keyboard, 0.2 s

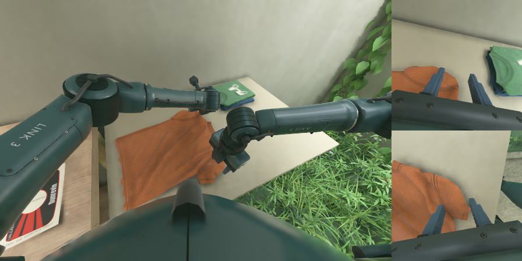R 82 439 249, -9 99 11, 55 14 -82, 51. L 5 419 534, -20 64 74, 95 -6 30, 50. Base. Head -2 48. Camera 504, 0 74 67, 100 0 0

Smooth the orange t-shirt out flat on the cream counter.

R> d1 f7 w2 q1 x3 L> d3 f9 s3 k1 x3
